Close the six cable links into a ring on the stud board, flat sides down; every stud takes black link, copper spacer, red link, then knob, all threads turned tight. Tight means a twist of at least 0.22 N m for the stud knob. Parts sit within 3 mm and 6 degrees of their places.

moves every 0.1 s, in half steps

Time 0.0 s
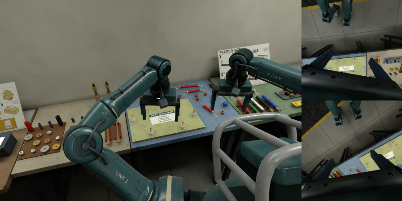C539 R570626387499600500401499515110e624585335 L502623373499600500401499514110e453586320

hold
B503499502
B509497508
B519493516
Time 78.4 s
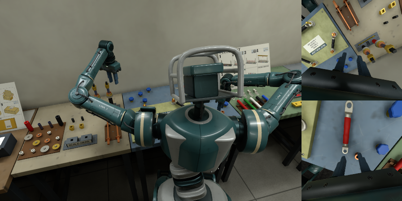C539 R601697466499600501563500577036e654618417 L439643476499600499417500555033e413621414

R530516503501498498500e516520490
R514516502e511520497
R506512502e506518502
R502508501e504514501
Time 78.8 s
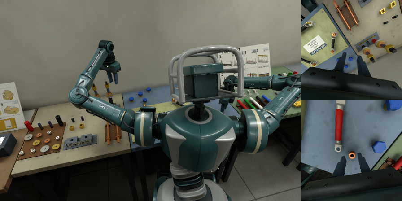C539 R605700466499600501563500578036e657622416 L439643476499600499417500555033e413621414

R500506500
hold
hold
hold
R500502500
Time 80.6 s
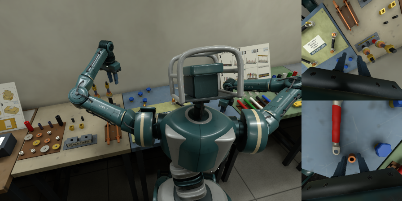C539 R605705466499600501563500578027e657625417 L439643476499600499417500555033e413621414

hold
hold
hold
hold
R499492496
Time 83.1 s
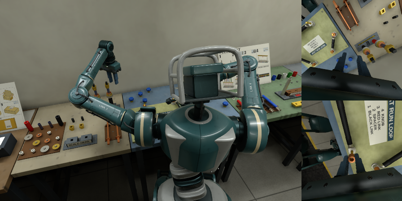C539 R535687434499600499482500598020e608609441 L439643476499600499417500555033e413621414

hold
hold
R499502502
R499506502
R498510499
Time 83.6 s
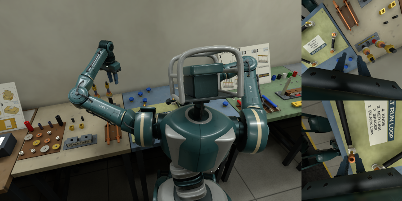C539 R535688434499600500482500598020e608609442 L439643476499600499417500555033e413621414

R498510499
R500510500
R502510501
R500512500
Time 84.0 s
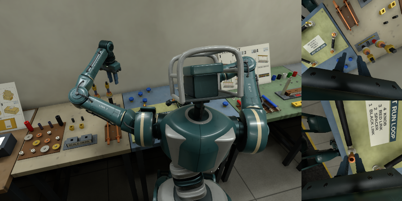C539 R535690434499600500482500598020e607610442 L439643476499600499417500555033e413621414

R500510500
R500510500
R500510500
R500510500
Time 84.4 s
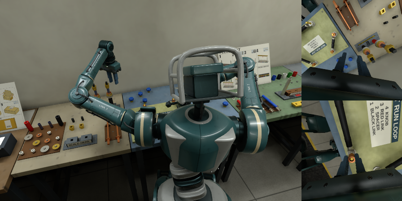C539 R535692434499600499482500598020e606611443 L439643476499600499417500555033e413621414

R500510500
R500510500
R500510500
R500510500
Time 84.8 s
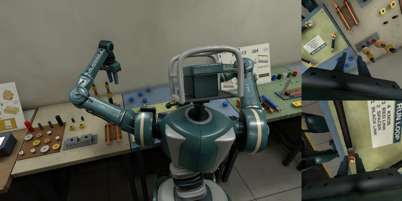C539 R535695434499600500482500598020e606612443 L439643476499600499417500555033e413621414

R500512500
R500510500
hold
hold
R500502500502500499516
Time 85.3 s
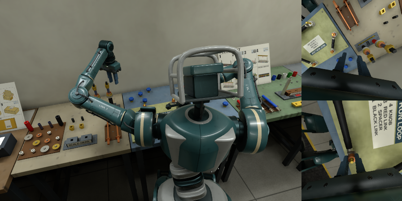C539 R535696434499600500482500598020e606613444 L439643476499600499417500555033e413621414

hold
R500502500500500500500
hold
hold
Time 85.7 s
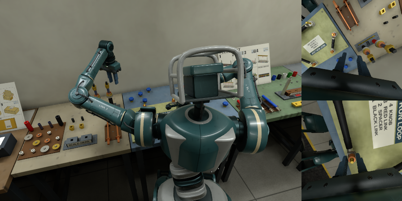C539 R535696434499600500482500598030e605613444 L439643476499600499417500555033e413621414

hold
hold
hold
R499490502
R501470504
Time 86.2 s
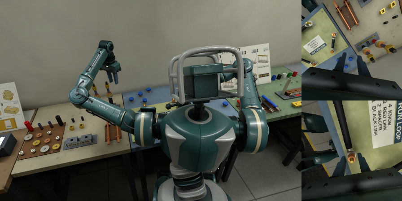C539 R535695435499600500482500598036e605613444 L439643476499600499417500555033e413621414

R514460510500502500500
R536462519
R563476527500508500500
R590496535500518500500e588498472
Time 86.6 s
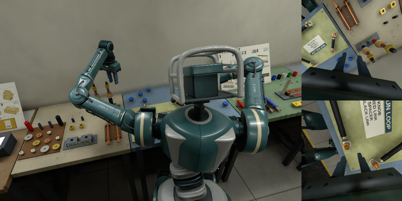C539 R545688439499600500487500599036e615610440 L439643476499600499417500555033e413621414

R607510541500526500500
R615514543500530500500
R615514541501532498500
R615514541501532498500
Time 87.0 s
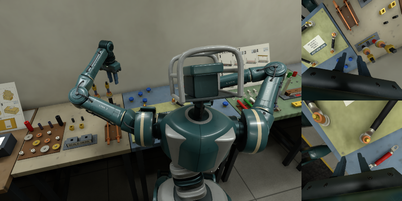C539 R569691448499600501509499600036e637613431 L439643476499600499417500555033e413621414

R615514543501532498500e582520441
R615514543500532500500e573522438
R611512542500530500500e563524442
R607512539500524500500
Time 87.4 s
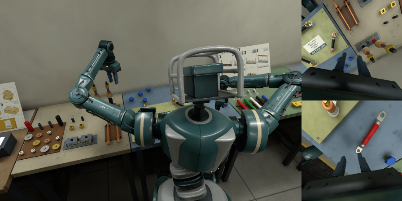C539 R593694458499600501531500595036e654619419 L439643476499600499417500555033e413621414

R592512534501518498500
R570510525501510498500
R543506517
R520502508
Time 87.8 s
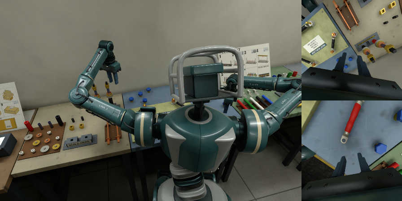C539 R607696462499600501537499593036e660623411 L439643476499600499417500555033e413621414

hold
hold
hold
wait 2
B500499506
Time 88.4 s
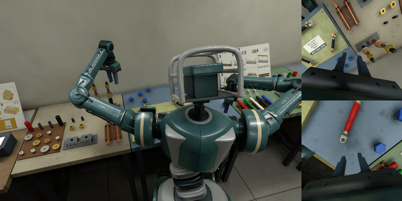C539 R607696462500600501537499593036e660623411 L439643476499600499417500555033e413621414

B500496516
B499492530
B499488542
B499486553
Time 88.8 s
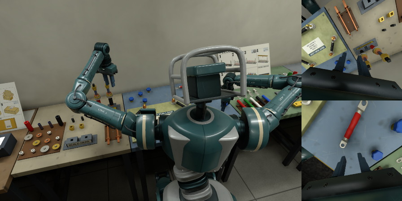C539 R602696467500600501529499596036e660623420 L434643467499600499412500548033e413621403

B499483561
B499482568
B499480574
B499479577
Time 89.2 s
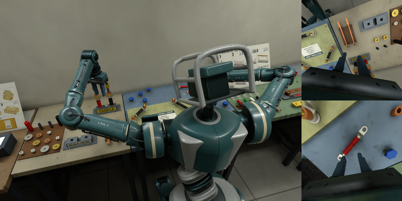C539 R589696477499600501510499600036e655623442 L424643443500600499405500530033e416621377

B499479578
B500480576
B500481572
B499482566
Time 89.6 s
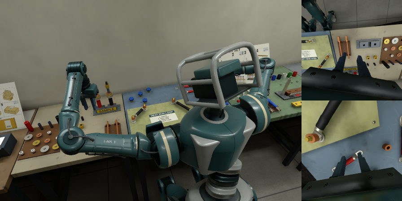C539 R572696484499600501487499599036e644623466 L419643415500600499400500508033e426621348

B499485558
B499487549
B500490537
B500493525
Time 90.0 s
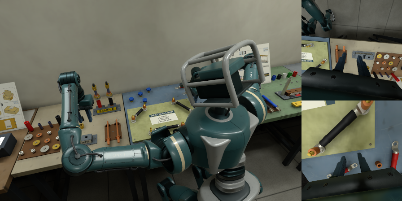C539 R560696487499600501473499596036e634623479 L419643396500600499400500493033e436621331

B500497512
hold
hold
hold
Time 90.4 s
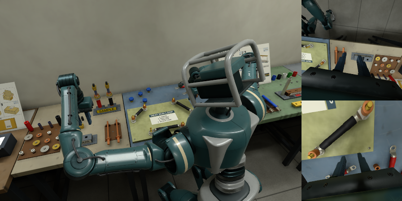C539 R558696488499600501471499596036e632623481 L419643393500600499400500491033e438621329

hold
R513502521
R525504547
R541508577
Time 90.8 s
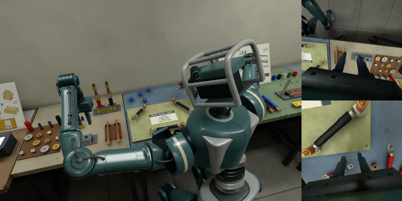C539 R561696492499600501471499596036e634625481 L419643393500600499400500491033e438621329

R551510595
R551508593
R542508575
R527510550500500500500e502500499
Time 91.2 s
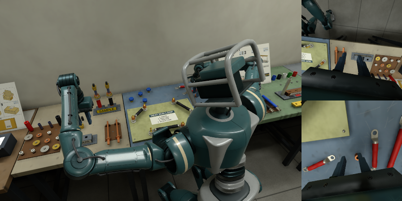C539 R571698511499600501471499596036e639629480 L419643393500600499400500491033e438621329

R516512530e498500501
R506510514
R503512505
R500510500
